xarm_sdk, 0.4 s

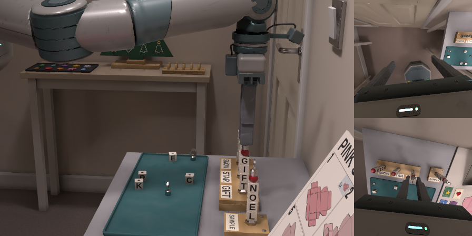R 702 -525 146, 0 0 -100, -15 -99 0, 24. L 691 -3 314, 0 0 -100, 0 -100 0, 128. Camera 485 -1440 468, 8 95 -29, 100 -9 0
right.set_servo_cartesian([701.7, -524.8, 145.8, 180.0, 0.1, -8.7])
right.set_gripper_position(157)
left.set_servo_cartesian([690.8, -3.5, 313.7, -179.9, 0.1, 0.1])
left.set_gripper_position(850)

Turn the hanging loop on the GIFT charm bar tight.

right.set_servo_cartesian([701.1, -524.5, 146.2, 179.9, 0.1, -8.9])
right.set_gripper_position(0)
left.set_servo_cartesian([690.7, -3.4, 313.7, -179.9, 0.1, 0.1])
